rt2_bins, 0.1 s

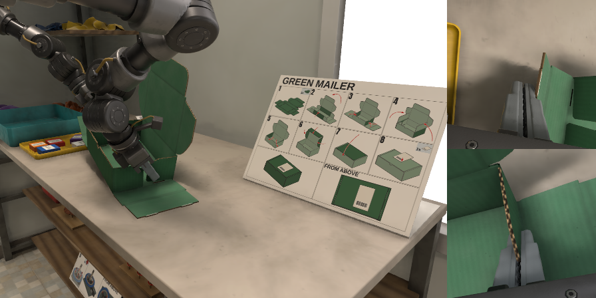R 463 -85 31, 56 9 -82, -20 -95 -24, 2. L 534 288 114, 43 -45 -78, -16 -89 42, 1. Base. Camera 21 -817 354, 66 70 -29, 73 -69 0

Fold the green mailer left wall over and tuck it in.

0 128 128 128 126 129 128 255 127 123 131 119 128 129 170 128 128 128
